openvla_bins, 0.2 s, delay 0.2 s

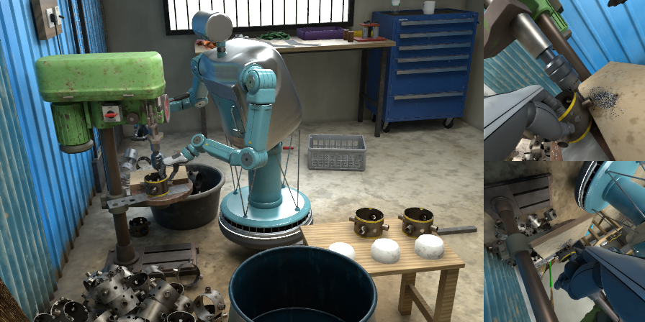R -520 -107 2224, -51 41 -75, 78 58 -22, 0, tips 12 52 119, 20 40 121, 3 54 128. L -332 80 2046, -27 90 34, 91 13 39, 0, tips 15 -37 124, 21 -52 126, 4 -52 124. Base. Camera 897, -4 -92 -38

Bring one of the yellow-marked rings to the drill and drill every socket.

176 129 127 128 154 65 0 128 125 130 128 130 129 128 129 128 128 129 128 128 128 128 0 128 129 128 128 127 128 128 128 128 128 128 128
